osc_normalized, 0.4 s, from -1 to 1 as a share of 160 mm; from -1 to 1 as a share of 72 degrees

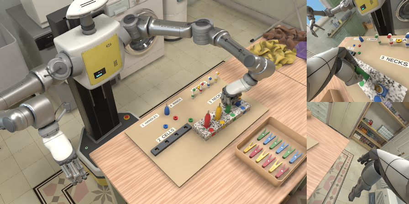R 554 -454 248, 0 0 -100, 98 -17 0, 104, tips 9 -10 133, 25 112 135, 7 113 135, -11 113 131. L 717 256 107, 0 -2 -100, 57 82 -1, 10, tips 16 -33 134, 16 -70 135, 7 -49 67, -11 -47 60. Base. Camera 1127 -573 1076, -51 45 -73, 71 71 -6

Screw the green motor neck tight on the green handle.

[-0.001, 0.000, 0.001, 0.000, 0.000, 0.000, -1.00, 0.000, 0.000, 0.000, 0.000, 0.000, 0.000, 0.000, 0.000, 0.000, 0.000, 0.000, 0.000, 0.002, 0.001, 0.004, 0.001, 0.002, -0.041, 1.00, 0.000, 0.000, 0.000, 0.000, 0.000, 0.000, 0.000, 0.000, 0.000, 0.000, 0.000, 0.000, 0.000, 0.000, 0.000]
